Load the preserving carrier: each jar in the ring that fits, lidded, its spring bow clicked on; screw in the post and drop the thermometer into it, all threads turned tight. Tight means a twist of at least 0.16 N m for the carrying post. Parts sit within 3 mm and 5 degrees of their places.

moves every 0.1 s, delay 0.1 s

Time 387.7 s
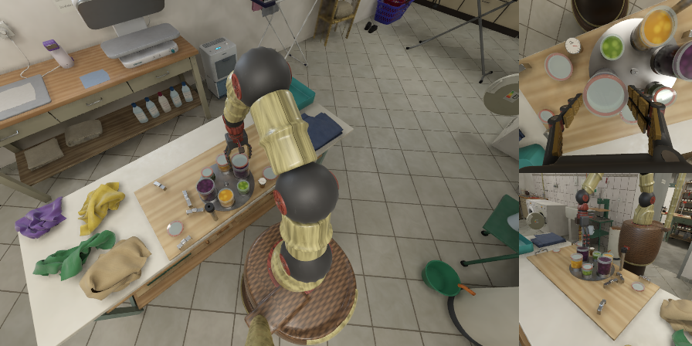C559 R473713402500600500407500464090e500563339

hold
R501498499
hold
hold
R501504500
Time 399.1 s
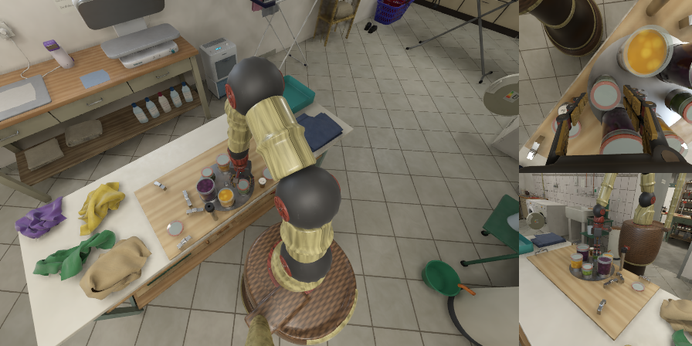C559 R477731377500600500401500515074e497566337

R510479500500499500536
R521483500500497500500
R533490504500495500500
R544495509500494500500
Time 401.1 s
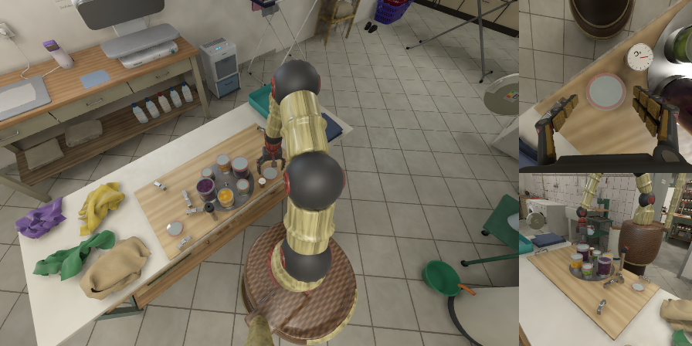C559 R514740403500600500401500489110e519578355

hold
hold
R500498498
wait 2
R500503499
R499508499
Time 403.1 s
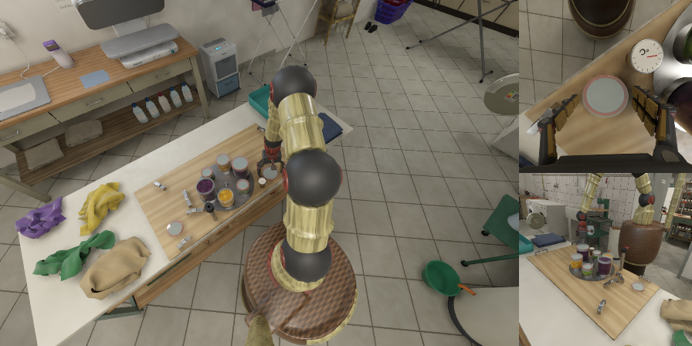C559 R514747403500600500401500489104e518583358

hold
hold
hold
hold
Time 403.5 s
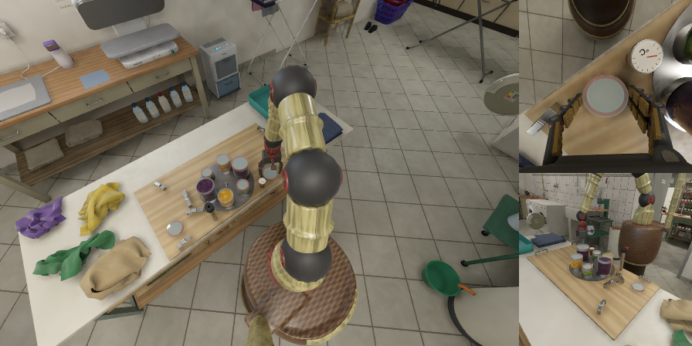C559 R514746403500600500401500489091e518583358

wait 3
R500499498
hold
hold
R499487498
R498474497
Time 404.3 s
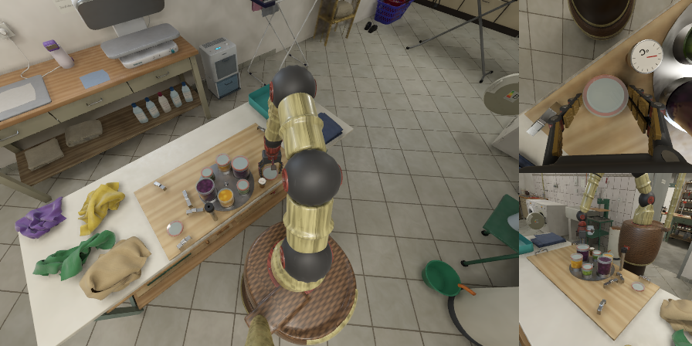C559 R514746403500600500401500489091e518583358

R494459497501498500500
R490450495500497500500
R485446494500497500500
R481448492500496500500
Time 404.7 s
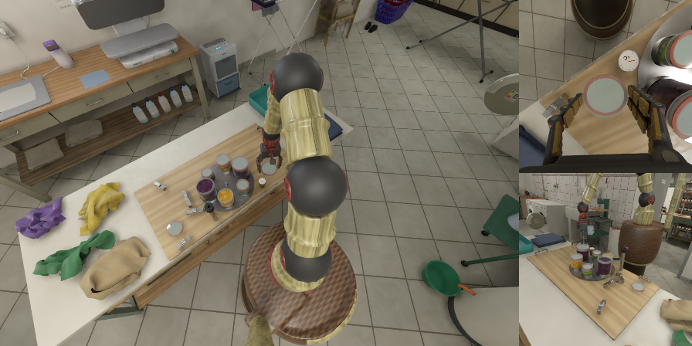C559 R510728401500600501401500486091e518571349

R478455491499495500500
R474463490499494500500
R466476486499492500500
R458486483500490500500
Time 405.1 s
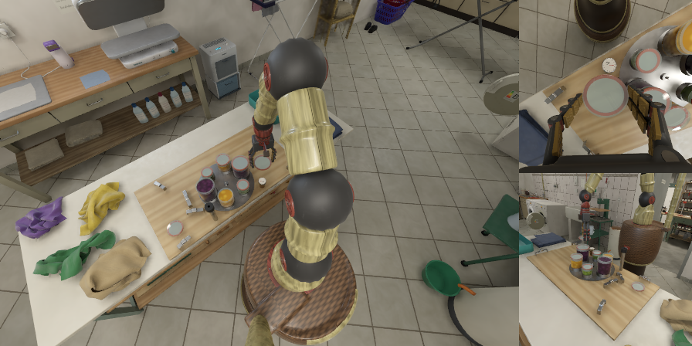C559 R500711398500600501402501478091e514559337

R452494480500489501500
R450497478500489501500
R450498478500489501500
R450498479500488501500
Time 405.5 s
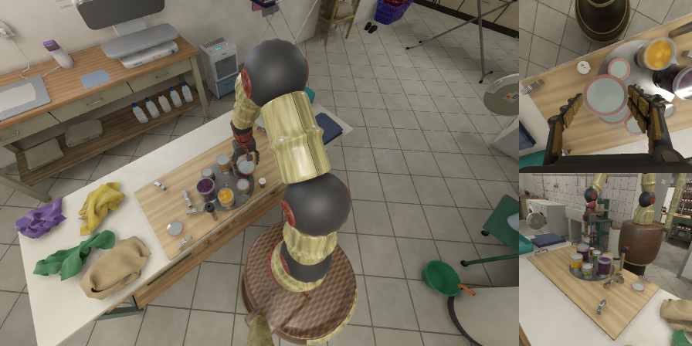C559 R480709389501600501407501463091e505556331

R450498479499488501500
R450499479499488501500
R450500479500489501500
R450502479500489501500
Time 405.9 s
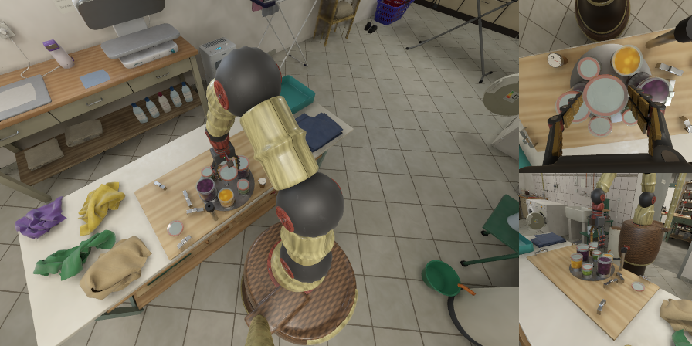C559 R458710380501600501415501447091e495557327

R451503480500488501500
R454503481499489501500
R462503484499491502500
R474504488500494502500
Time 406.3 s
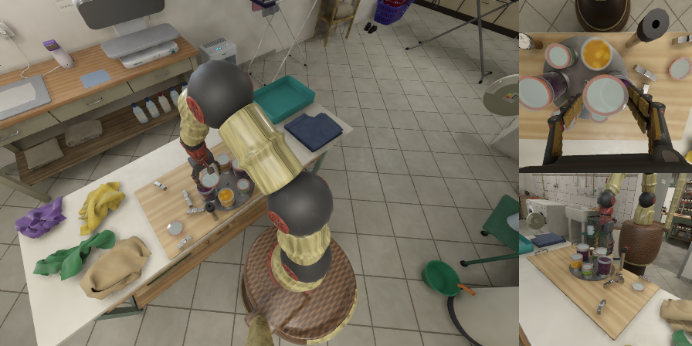C558 R437711372501600500425501434091e483560324

R487502494500497501500
hold
hold
R502498501500500501500
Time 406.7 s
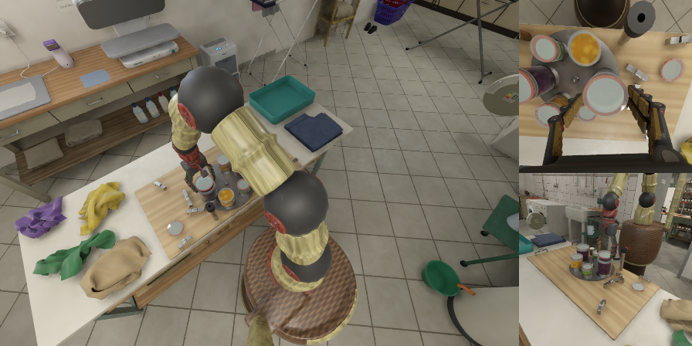C558 R432713370500600500428500431091e479562323

hold
hold
hold
hold
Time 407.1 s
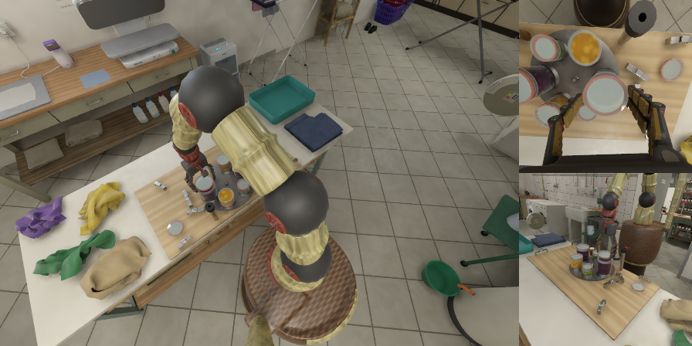C558 R432713370500600500428500431091e479562323

hold
R502498501
hold
R502498500
hold
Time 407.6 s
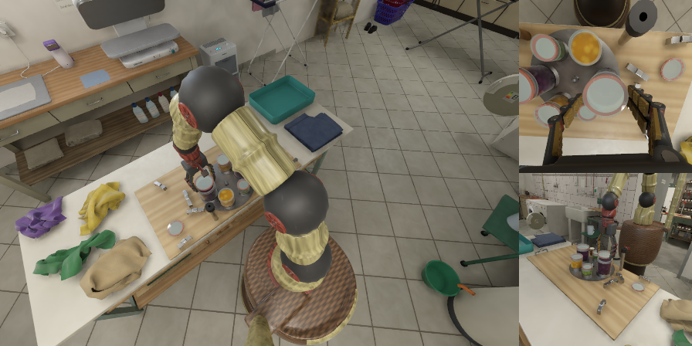C558 R432713370500600500428500431091e479562323

hold
R501503499
R501509498
R501509498
R501506499
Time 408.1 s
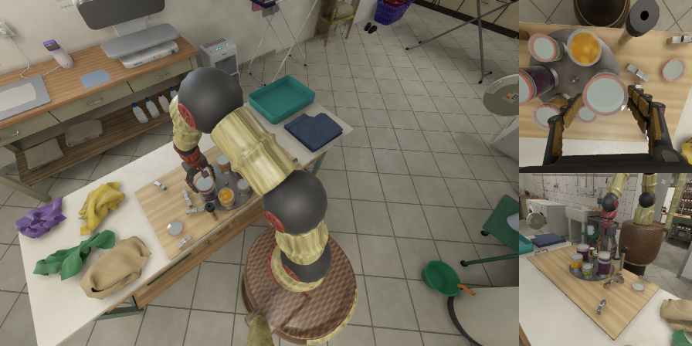C558 R432715370500600500428500431091e478563324

R502504500
R502503500
R502502500
R501501500
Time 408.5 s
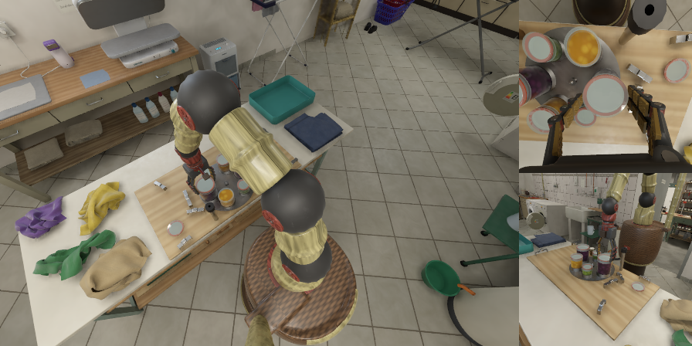C559 R432718370500600500428500431091e478565325

hold
hold
hold
R502498499500500500511
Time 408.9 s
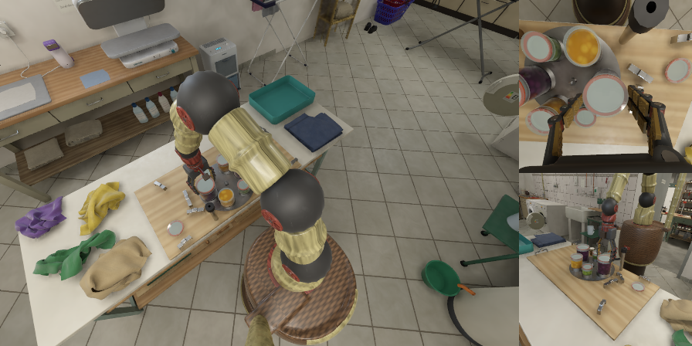C559 R432719370500600500428500431091e477566325

hold
hold
hold
R501499500
hold
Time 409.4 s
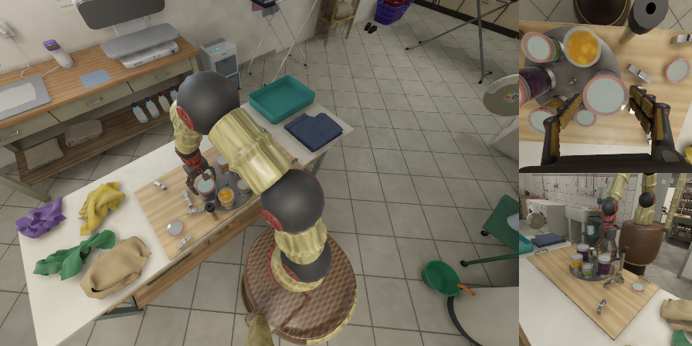C558 R432719370500600500428500431102e477566325

R501492499
R501481498
R497476494500499500494
R492480488500497500500
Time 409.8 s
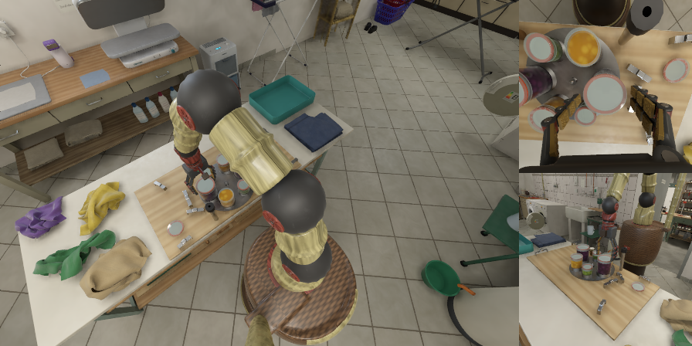C559 R432716369500600500428500431102e479563324

R484487478500496500500
R476494468500495500500
R470498461500494500500
R468499458499493501500
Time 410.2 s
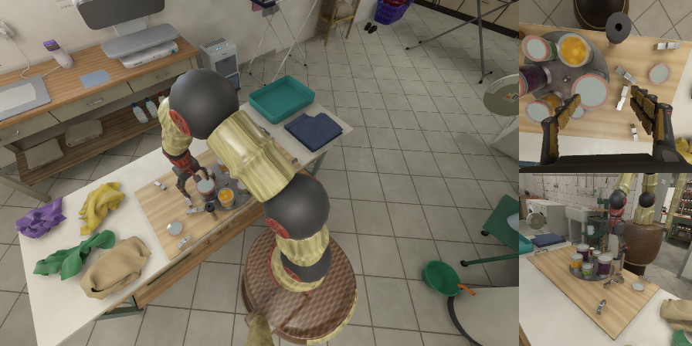C558 R424710360500600501432501427101e476560317

R470505460499493501500
R475515465499494501500
R478526468499494501500
R478534470499495501500
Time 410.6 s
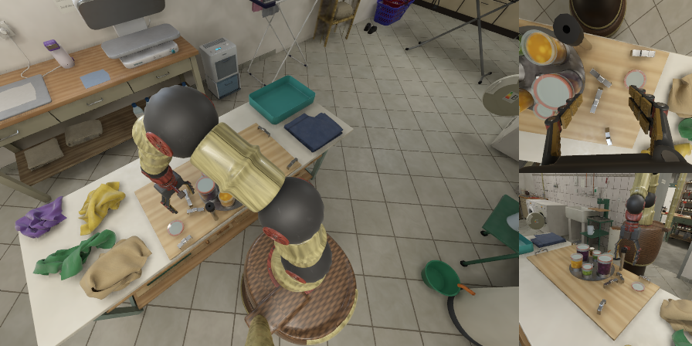C558 R411713344500600501439501421096e468563310

R478538470500495501500
R477538470500495501500
R482534474500496501500
R489528482499497501500
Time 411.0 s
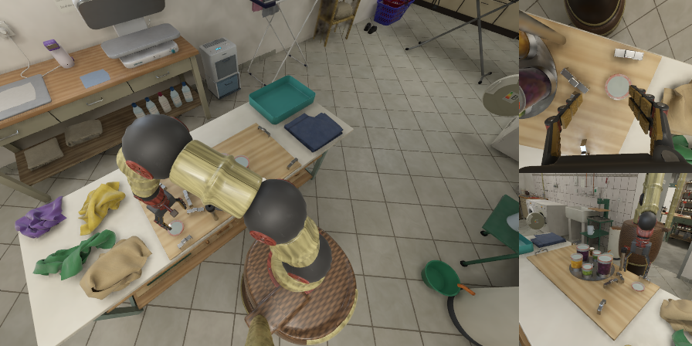C558 R401729330500600501446501416096e456574306

R494518490499498501500
R499508497
R501500500
R502498500500500501500
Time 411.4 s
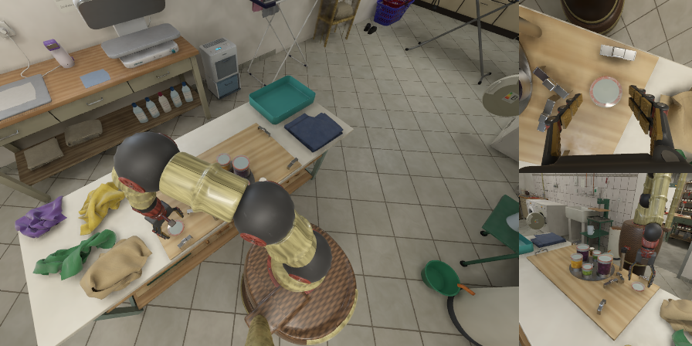C558 R397738325500600500448500414096e450581305

hold
hold
R500504500
R500509499
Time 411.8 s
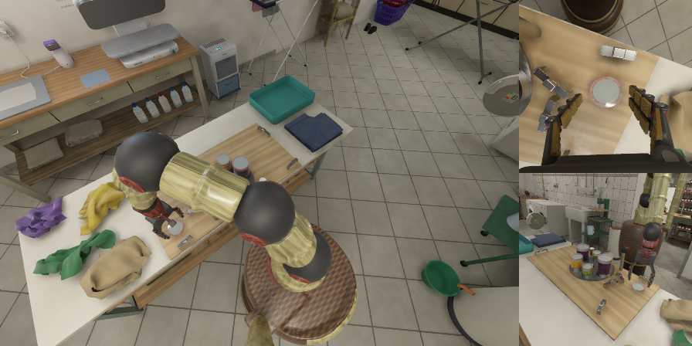C558 R397738325500600500448500414096e450581305

R501511499
R500510500
R501508500
R502505500
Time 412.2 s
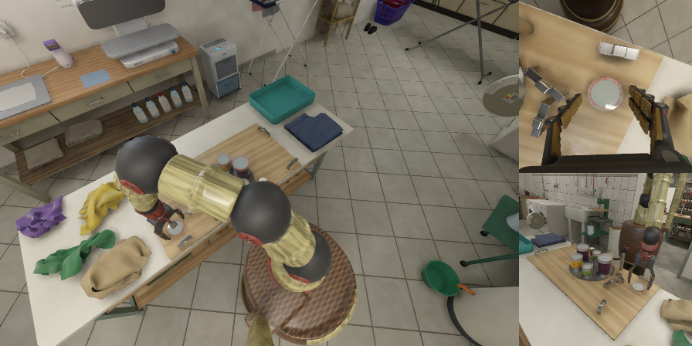C558 R397743325500600500448500414096e448584306

hold
hold
R501498499500500500470
R501499499
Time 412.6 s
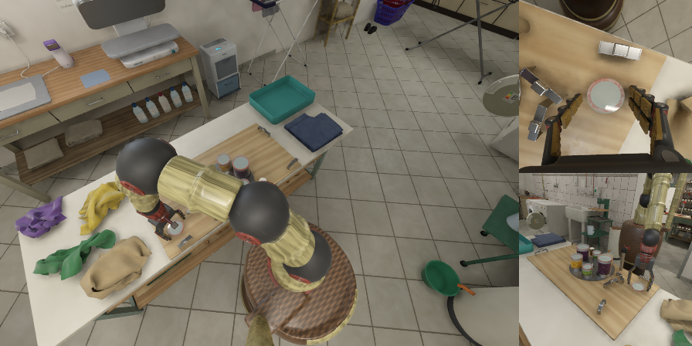C558 R397745325500600500448500414096e447586306

hold
R501499500
hold
hold
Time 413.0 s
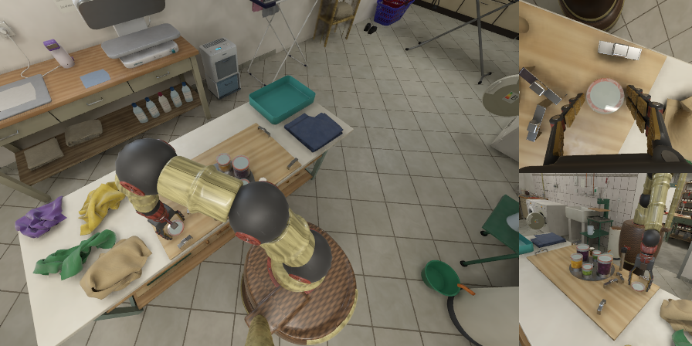C558 R397745325500600500448500414083e447586306

hold
hold
hold
hold
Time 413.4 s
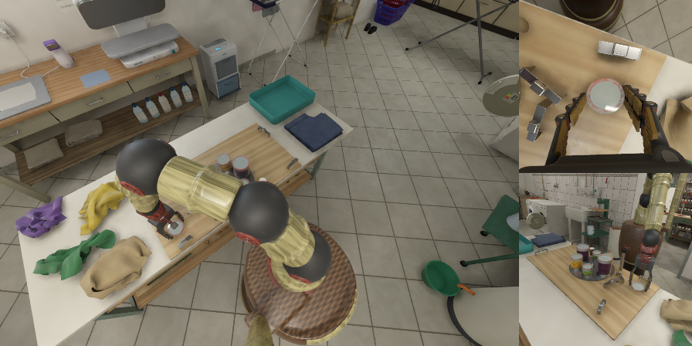C558 R397745325500600500448500414077e447586306

hold
hold
R504488503
R507476508
R513466517
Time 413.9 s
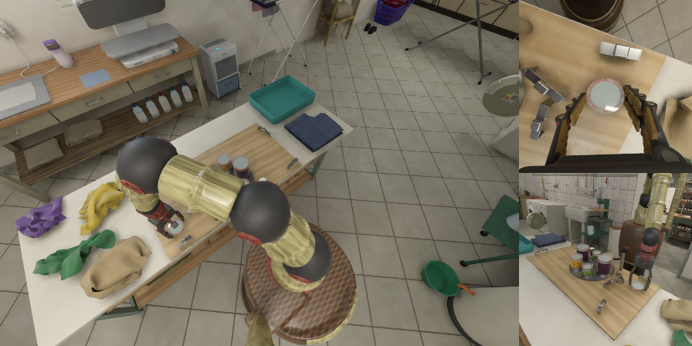C558 R398743326500600500448500414076e448585306

R521463524
R525462529
R527462529
R528462527
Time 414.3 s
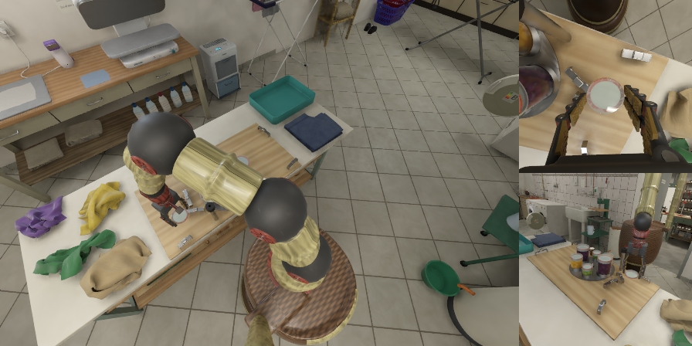C558 R406727337499600500448499414076e458573309

R529461525
R533463524
R536467524
R541472523
